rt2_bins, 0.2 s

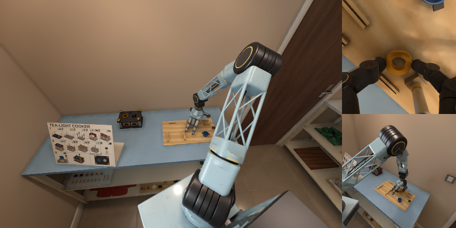R 564 -363 923, -1 0 -100, -47 88 0, 41, tips 0 -33 176, 30 101 173, 0 31 178, -30 105 172. Base. Camera 13 165 1760, 63 -33 -70, -46 -89 0

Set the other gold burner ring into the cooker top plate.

0 128 128 148 128 128 128 210 128 128 128 128 126 128 128 128 128 128 128 128 128 128 128
